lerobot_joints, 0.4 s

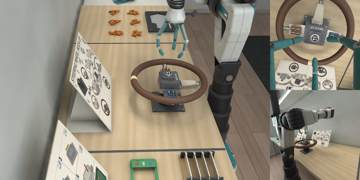R joints 101 11 -76 113 -75 101 -145, 290 79 271, 0 0 -100, 37 93 0, 69, tips 0 -42 200, 35 20 200, -35 20 200. Torso joints 381. Base. Camera 568 1324 957, -8 -81 -58, -100 8 2
{"j1.pos": 100.9, "j2.pos": 11.5, "j3.pos": -76.4, "j4.pos": 113.0, "j5.pos": -75.4, "j6.pos": 100.5, "j7.pos": -144.5, "grip.pos": 40, "thumb_x.pos": 0.0, "thumb_y.pos": -41.8, "thumb_z.pos": 200.0, "index_x.pos": 35.4, "index_y.pos": 20.1, "index_z.pos": 199.8, "middle_x.pos": -35.2, "middle_y.pos": 20.4, "middle_z.pos": 199.8, "t1.pos": 380.7, "forward.pos": 0.0, "left.pos": 0.0, "turn_left.pos": 0.0}

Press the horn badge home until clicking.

{"j1.pos": 107.8, "j2.pos": 11.7, "j3.pos": -76.2, "j4.pos": 110.9, "j5.pos": -68.7, "j6.pos": 99.9, "j7.pos": -145.4, "grip.pos": 40, "thumb_x.pos": 0.0, "thumb_y.pos": -41.5, "thumb_z.pos": 200.0, "index_x.pos": 35.6, "index_y.pos": 20.3, "index_z.pos": 199.9, "middle_x.pos": -35.5, "middle_y.pos": 20.6, "middle_z.pos": 199.9, "t1.pos": 380.7, "forward.pos": 0.0, "left.pos": 0.0, "turn_left.pos": 0.0}
